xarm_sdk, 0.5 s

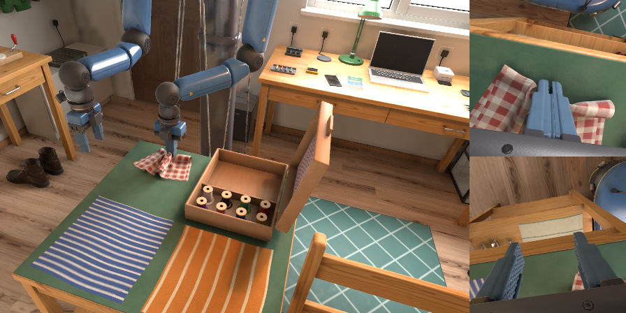R 481 -232 872, 0 0 -100, -100 0 0, 60. L 353 -23 800, 1 0 -100, 0 100 0, 3. Base. Camera 1122 377 1465, -77 -17 -62, -28 96 8
right.set_servo_cartesian([480.7, -232.0, 871.5, 179.9, 0.2, -89.9])
right.set_gripper_position(538)
left.set_servo_cartesian([353.0, -22.5, 799.8, 179.9, 0.3, -179.8])
left.set_gripper_position(24)
base.move(0.0, 0.0, 0.0)

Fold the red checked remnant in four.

right.set_servo_cartesian([480.8, -232.1, 871.5, 179.9, 0.2, -89.9])
left.set_servo_cartesian([351.4, -21.6, 802.7, 180.0, 0.0, -179.8])
left.set_gripper_position(268)
base.move(-0.1, -0.1, 0.0)
